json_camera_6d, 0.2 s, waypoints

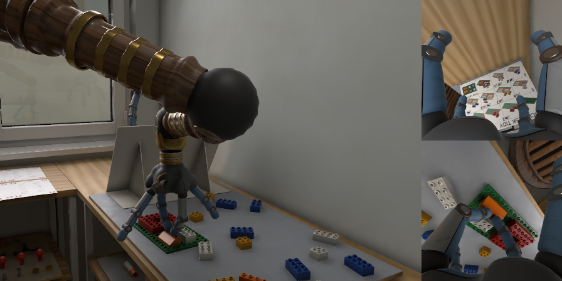R -103 231 1060, -2 98 18, -56 -16 82, 8, tips 0 -14 176, 137 0 165, 0 14 176, -138 0 164. L -257 -97 1745, 18 98 3, 59 -13 80, 195, tips 0 110 179, 110 0 179, 0 -110 179, -110 0 179. Base. Camera 469, 2 -98 -18
{"right": {"position": [-0.103, 0.231, 1.060], "rotation": [-0.831, 0.086, -0.550, -0.557, -0.157, 0.816], "gripper": 0.008, "thumb": [0.000, -0.014, 0.176], "index": [0.137, 0.000, 0.165], "middle": [0.000, 0.014, 0.176], "ring": [-0.138, 0.000, 0.164]}, "left": {"position": [-0.257, -0.097, 1.745], "rotation": [-0.789, 0.129, 0.601, 0.587, -0.134, 0.798], "gripper": 0.195, "thumb": [0.000, 0.110, 0.179], "index": [0.110, 0.000, 0.179], "middle": [0.000, -0.110, 0.179], "ring": [-0.110, 0.000, 0.179]}, "base": [0.000, 0.000, 0.000]}

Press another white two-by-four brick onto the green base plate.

{"right": {"position": [-0.102, 0.241, 1.060], "rotation": [-0.831, 0.082, -0.550, -0.556, -0.158, 0.816], "gripper": 0.000, "thumb": [0.000, 0.002, 0.167], "index": [0.130, 0.000, 0.170], "middle": [0.000, -0.010, 0.161], "ring": [-0.130, 0.000, 0.169]}, "left": {"position": [-0.256, -0.097, 1.745], "rotation": [-0.789, 0.128, 0.601, 0.587, -0.134, 0.799], "gripper": 0.195, "thumb": [0.000, 0.110, 0.179], "index": [0.110, 0.000, 0.179], "middle": [0.000, -0.110, 0.179], "ring": [-0.110, 0.000, 0.179]}, "base": [0.000, 0.000, 0.000]}
